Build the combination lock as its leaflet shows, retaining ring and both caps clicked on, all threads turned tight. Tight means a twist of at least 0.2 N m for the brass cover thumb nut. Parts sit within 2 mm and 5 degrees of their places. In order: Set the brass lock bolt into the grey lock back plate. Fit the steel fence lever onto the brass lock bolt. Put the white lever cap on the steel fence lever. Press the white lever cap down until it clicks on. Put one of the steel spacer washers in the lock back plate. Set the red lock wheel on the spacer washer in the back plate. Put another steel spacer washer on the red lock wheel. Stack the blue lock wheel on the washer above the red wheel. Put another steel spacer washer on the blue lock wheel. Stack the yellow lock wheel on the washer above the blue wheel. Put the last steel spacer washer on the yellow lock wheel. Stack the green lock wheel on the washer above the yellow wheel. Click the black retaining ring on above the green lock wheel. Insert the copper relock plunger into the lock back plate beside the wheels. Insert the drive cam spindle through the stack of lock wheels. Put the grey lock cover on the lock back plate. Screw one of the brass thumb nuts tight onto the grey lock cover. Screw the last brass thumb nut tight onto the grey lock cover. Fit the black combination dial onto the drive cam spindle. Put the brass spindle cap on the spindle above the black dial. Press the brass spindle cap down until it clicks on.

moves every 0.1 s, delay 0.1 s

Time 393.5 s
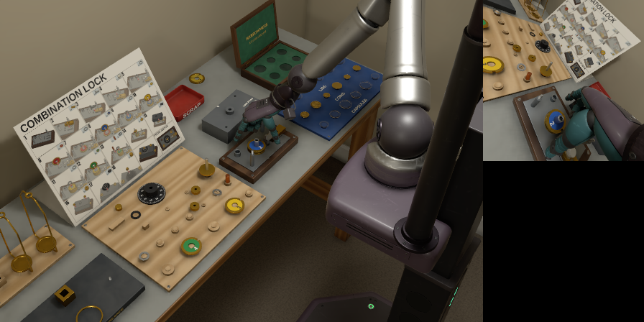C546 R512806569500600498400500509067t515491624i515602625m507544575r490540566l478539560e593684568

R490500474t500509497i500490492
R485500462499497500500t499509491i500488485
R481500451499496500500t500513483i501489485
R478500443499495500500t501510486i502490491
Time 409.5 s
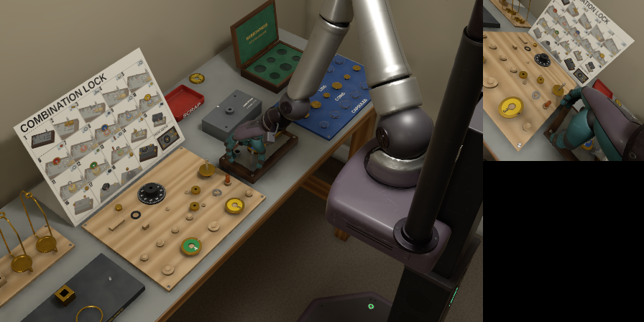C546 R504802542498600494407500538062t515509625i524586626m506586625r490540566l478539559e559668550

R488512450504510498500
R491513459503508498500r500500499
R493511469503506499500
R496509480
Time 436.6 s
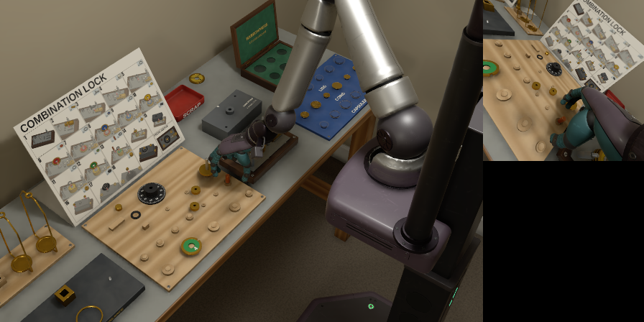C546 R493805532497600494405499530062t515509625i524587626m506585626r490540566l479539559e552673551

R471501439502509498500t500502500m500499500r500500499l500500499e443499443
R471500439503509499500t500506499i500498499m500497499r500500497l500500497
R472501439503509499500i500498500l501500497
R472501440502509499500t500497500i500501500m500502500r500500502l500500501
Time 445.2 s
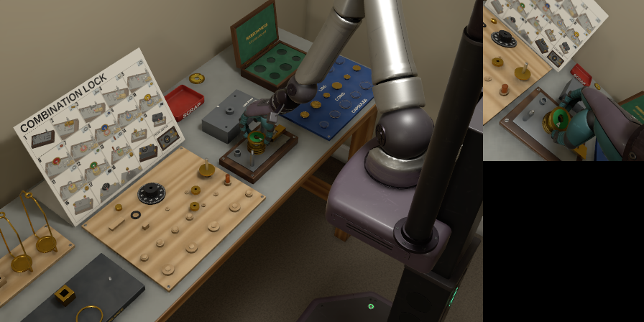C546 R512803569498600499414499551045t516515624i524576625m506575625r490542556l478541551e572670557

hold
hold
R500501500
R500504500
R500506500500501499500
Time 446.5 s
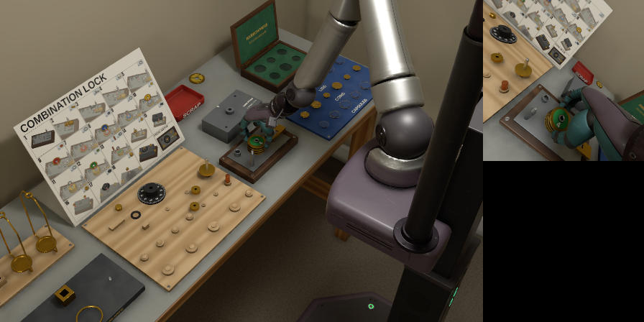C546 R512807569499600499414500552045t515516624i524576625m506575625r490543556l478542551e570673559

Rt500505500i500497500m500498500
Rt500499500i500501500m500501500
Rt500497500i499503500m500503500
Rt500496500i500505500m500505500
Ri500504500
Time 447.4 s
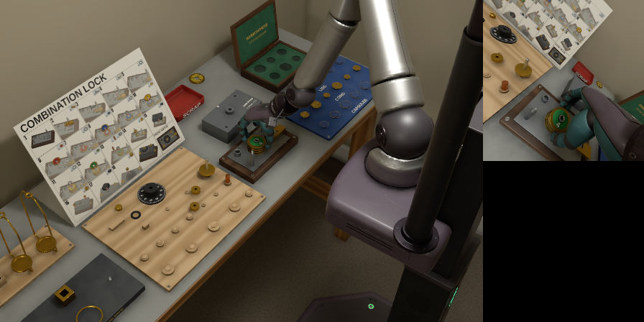C546 R512807569499600499414500552056t515511625i524581626m506582625r490541558l478541553e570673559

R501490499r500500503l500500503
R501486499r500500502l500500502
R500485499r500500502
Rr500500502l501500502
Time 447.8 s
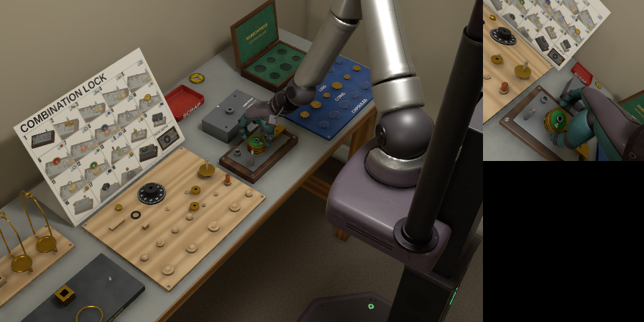C546 R512804569499600499414500552055t515512625i524581626m506582625r490540563l478540557e570671557

R500494500r500500502
Rr500500502
Rl500499501
hold
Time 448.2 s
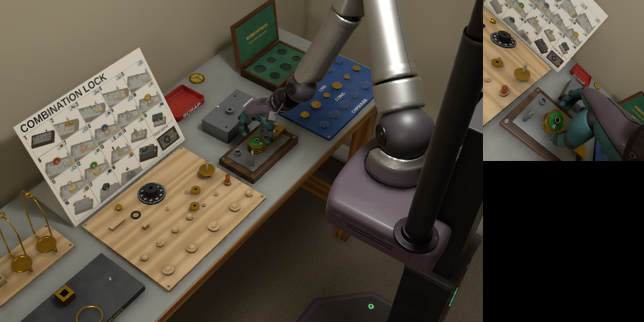C546 R512802569499600499414500552055t515512625i524581626m506582625r490540566l479539559e571669556

hold
Ri499502500m500499500
Rt500495501i498508501m500489495
Rt500486501i495516501m499470479
Rt500480499i494519499m500466461
Rt501483497i494514497m501477459
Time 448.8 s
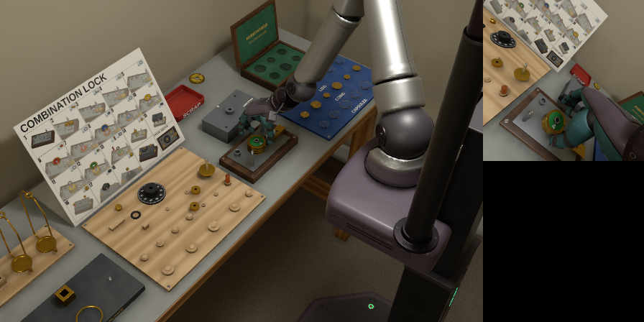C546 R512802569499600499414500552061t515501626i520596627m505558610r490540566l478539560e571669556

Rm501492477
Rt500496499m500497491
Rm500500495
hold
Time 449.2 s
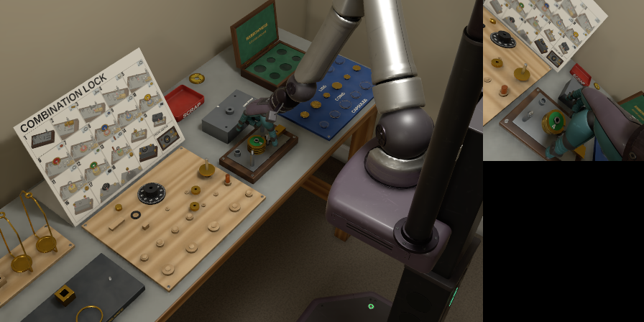C546 R512802569499600499414500552071t515488623i515605624m506542578r490540566l478539560e571669556

R500499498t500515501i499489501
R498500495500499500500t500511501
R493500488500498500500t500511500i500486498
R487501479500496500500t500508495i500487488e486502498
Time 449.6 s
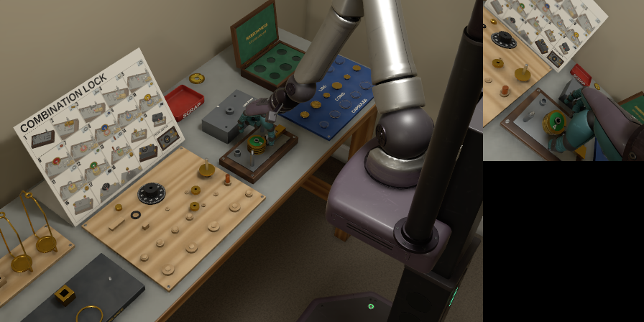C546 R511802568499600499414500551054t515500624i515594625m506543574r490540566l478539560e571669556

R479502468500495500500t500512488i501486483e477502495
R473504458500493500500t501512484i502490487e467503491
R469505451501492500500t501510487i502491494e459503486
R466505447501492500500t500505494i500497499
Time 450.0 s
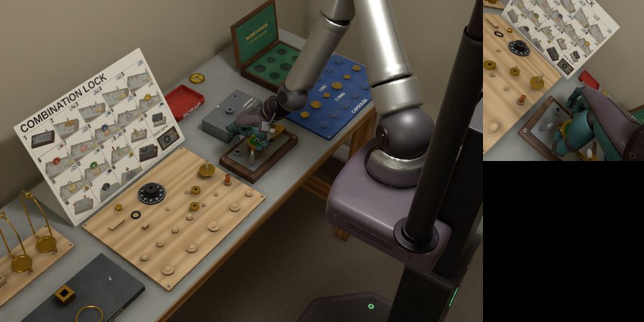C546 R504803557499600499411500546030t516515611i516577608m506543574r490540566l478539560e564669554

R463504446501492500500t501500500
R463505447500491500500t500504499i500495499m500500499r500500499l501500499
R461504451500491500500t501508498i502491498m500500497r500500497l501500497
R457504456500491500500t501504499i500499500m500500501r500501500l501500500
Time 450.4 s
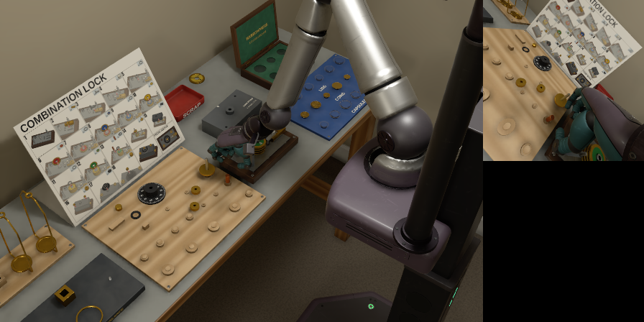C546 R492805540500600500407500537023t516519607i517571607m506543574r490540565l479539559e549670547

R451504463500492500500t501502499i499500500m500500501r500500501l500500501
R446504469500492500500t500499500i499504501
R442503475500492500500
R440503478500492501500
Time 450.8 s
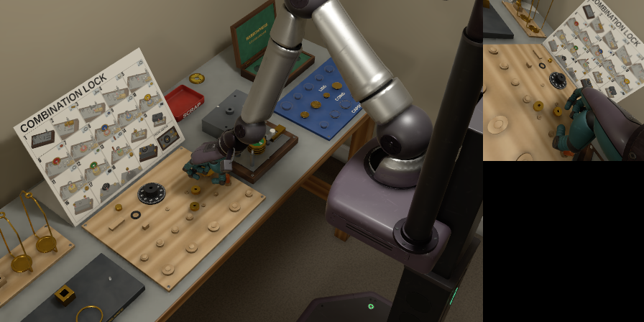C546 R476807527500600500404500528020t517522606i517571607m506543574r490540566l479539559e535673537

R439503480500493501500
R439503480500493500500
R439503481501493500500
R442504482501493500500
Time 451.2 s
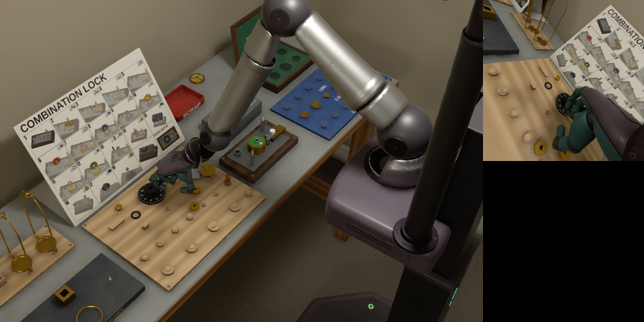C546 R455808520500600499402501519021t517522606i517572608m506543574r490540566l479539559e524677527

R448504484500493501500
R458505487500495501500
R470505490500496501500
R482504494
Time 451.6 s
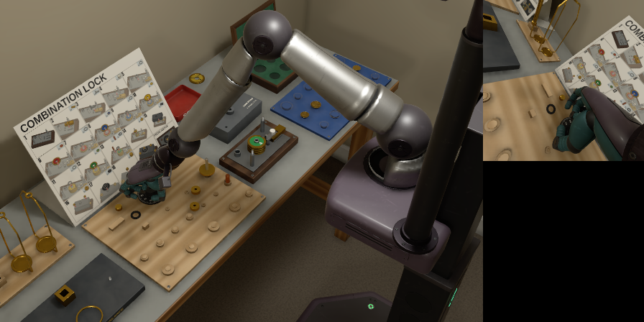C546 R438810515500600500401500512021t517522606i517572608m506543574r490540566l479539559e515683516

R491503497
hold
hold
hold
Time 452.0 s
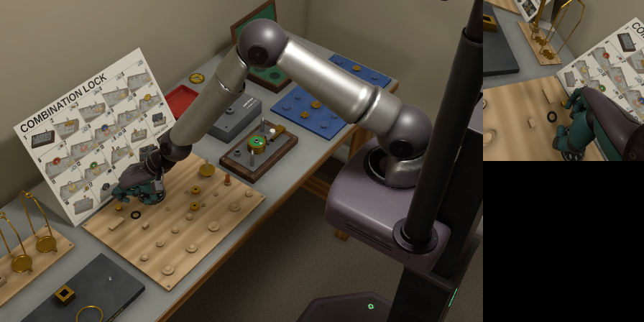C546 R434811514500600500401500511021t517522606i517572608m506543574r490540566l479539559e512687513

hold
hold
hold
R502498501
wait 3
R501502500
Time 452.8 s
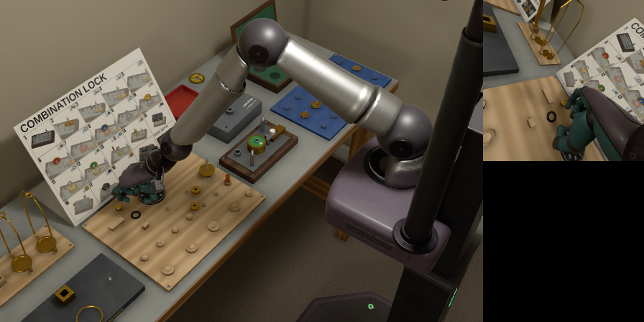C546 R434811514500600500401500511021t517522606i517572608m506543574r490540566l479539559e512686513

R500505499
R499510498
R497514496
R497518496
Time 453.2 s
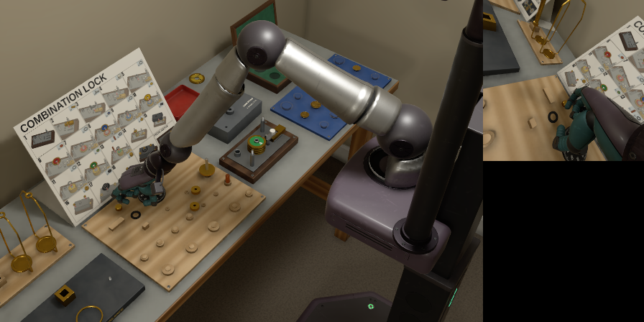C546 R434813513500600500401500511021t517522606i517572608m506543574r490540566l479539559e512688513

R498519496
R499516498
R500513499
R501509500
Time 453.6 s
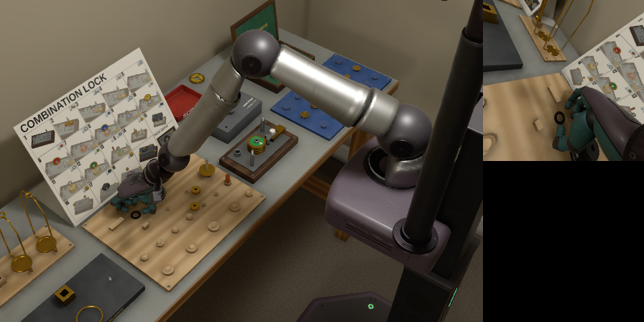C546 R433819512500600500401500511021t517522606i517572608m506543574r490540566l479539559e509693513

R501505500
R501502500
hold
hold
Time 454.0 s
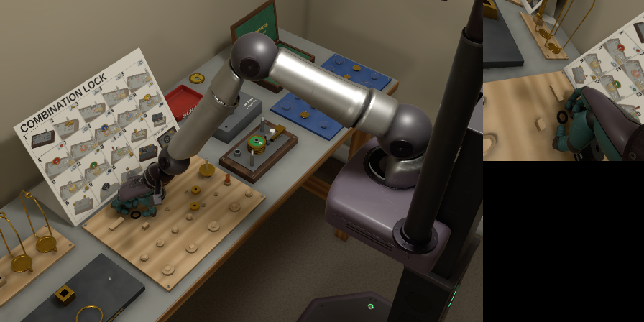C546 R432821512500600500401500511021t517522606i517572608m506543574r490540566l479539559e508695514

hold
Rt501505500i501495500
hold
Ri501495500
Rt500502500i500495500
Ri500495500
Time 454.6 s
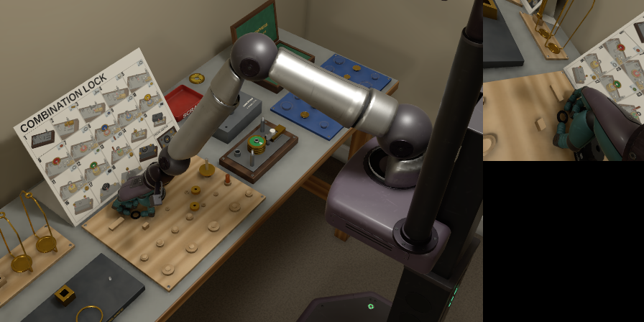C546 R432822512500600500401500511014t517526606i518567608m506543574r490540566l479539559e508696514

Rt500502500i500495500
Rt500500499i500498499
Rt500505498i501495497m500500498r500501498l500500498
Rt501510496i502491495m500500497r500500497
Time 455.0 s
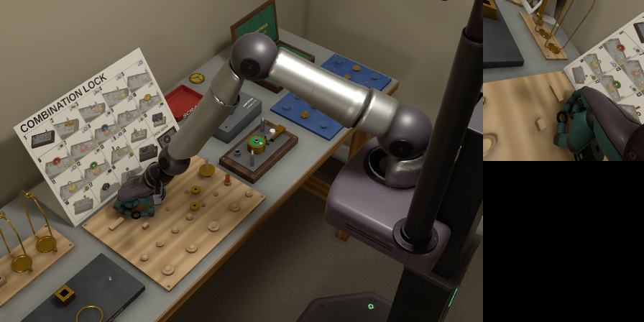C546 R432821512500600500401500511012t517527606i518564608m506543574r490540566l479539559e508695514

Rt501511496i502490495m500500497r500500497l501500497
Rt501512495i502487494m500500497r500500497
Rm500500497r500500497l501501498
Rm500500497r500500497l500500498
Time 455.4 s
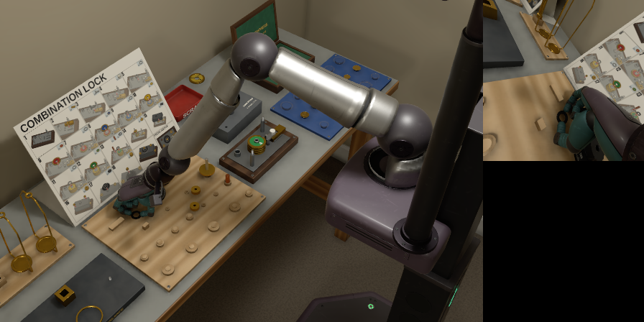C546 R433821512500600500401500511011t517527607i518564608m506543570r490540562l479539556e508695514

Rm500500497r500500497l500500498
hold
Rm500500497r500501498l500501498
hold
R501497500
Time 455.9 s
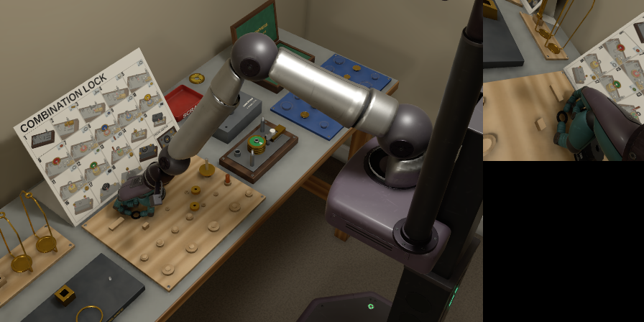C546 R433821512500600500401500511011t517528607i518564608m506543566r491540558l479540553e508695514

R502494501m500501498r499501499l500501499
R504487502
R508482506
R516477511r500501499l500501499
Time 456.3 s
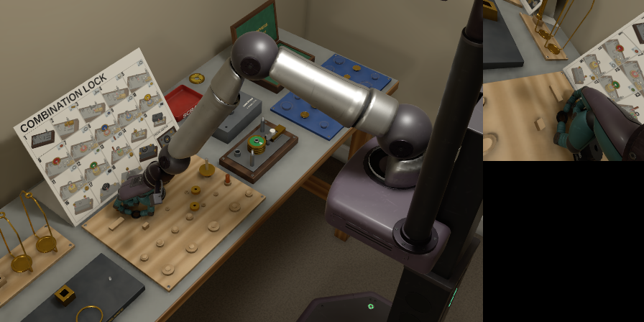C546 R433820512500600500401500511012t518527607i518564608m506544563r490542557l478541552e509694514

R526477517500501500500
R536477525
R544480531e532476541
R550481534500501499500e538478546
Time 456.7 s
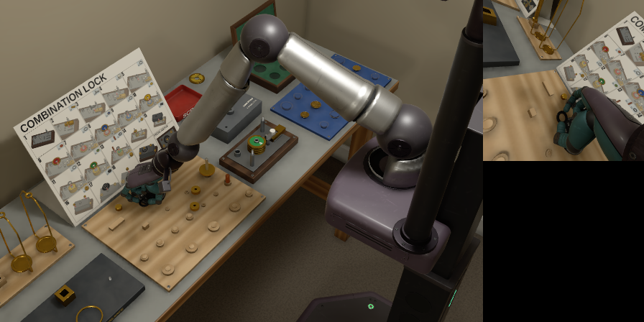C546 R440813517500600500401500511012t518527607i518564608m506544563r490542556l478542551e515686520

R553482536500502499500e542480545
R554483536e545481542
R554484536500502500500e546483539
R554485537
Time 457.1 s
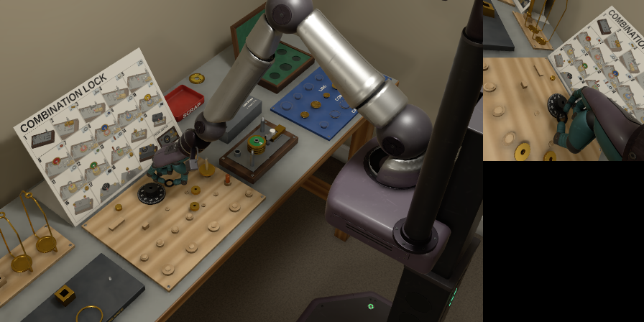C546 R456807529500600501401500513012t518527607i518564608m506544563r490542556l478542551e528679535

R554488537500502500500
R555491538
R555494538
R556497538499502499500
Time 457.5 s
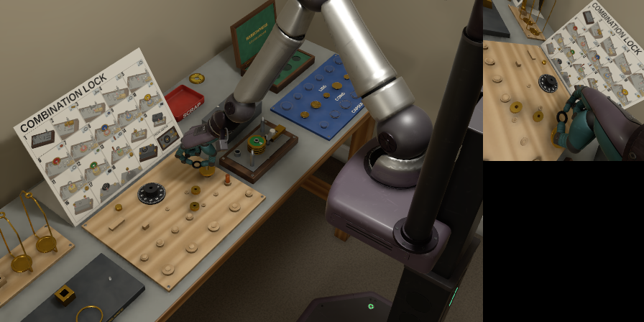C546 R474803542500600501401500515012t518527607i518564608m506544563r490542556l478542551e545674548

R556499538
R556499538500502500500
R555500538500502500500
R552502535
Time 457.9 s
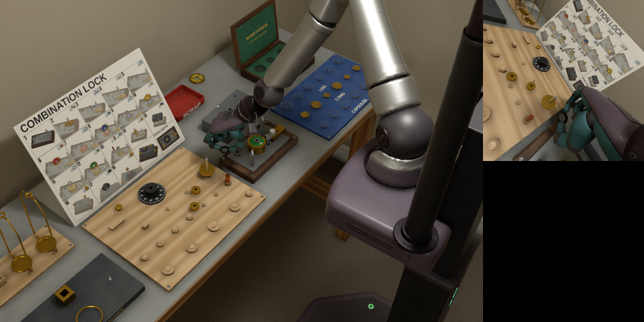C546 R492802555501600500401501517012t518527607i518564608m506544563r490542556l478542551e564674558

R547504532
R538506525500501500500
R528507519
R517507511
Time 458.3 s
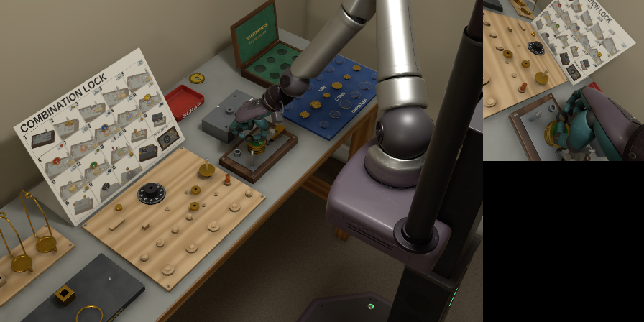C546 R508803567501600500402501519012t518527607i518564608m506544563r490542556l478542551e583677564

R508506505
hold
hold
R501500499
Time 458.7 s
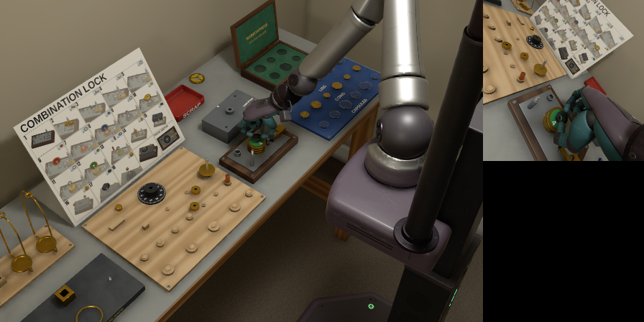C546 R512805570501600500402501519012t518527607i518564608m506544563r490542556l478542551e588680566

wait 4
R500500499
hold
hold
hold
R500500499499500499500
R500501499
R499503499498500498500
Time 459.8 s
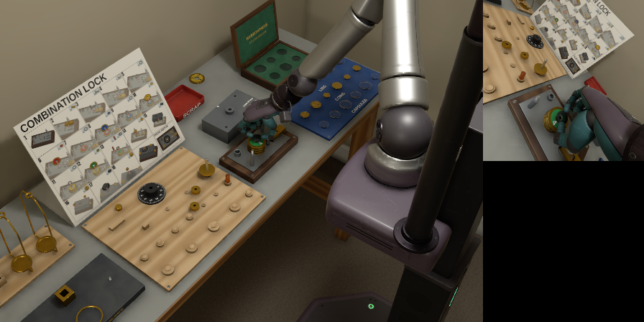C546 R512806569501600500402501519012t518527607i518564608m506544563r490542556l478542551e587680566

R500505499
R500506499t500513493i502488495m500501500r500501500
R501507499
R501507499
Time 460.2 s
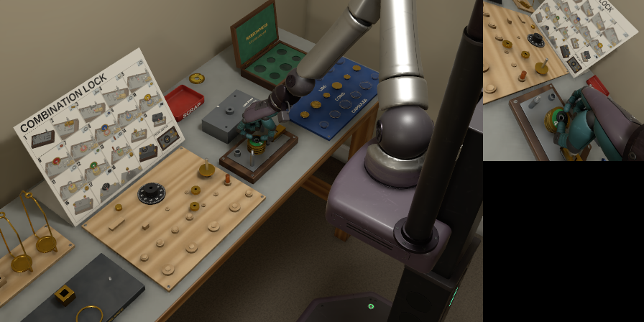C546 R512807569503600498402503519012t517528607i517564608m506545563r490543556l478542551e586681566

R501506499
R500508499
R500507499
R500505499t501512495i502487494
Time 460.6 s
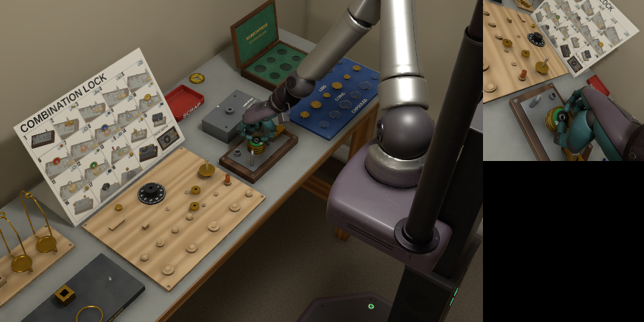C546 R512808569502600499402503519012t517528607i517564608m506545563r490543556l478542551e586682567

R500501499
R500499499
R500497499
R500496499
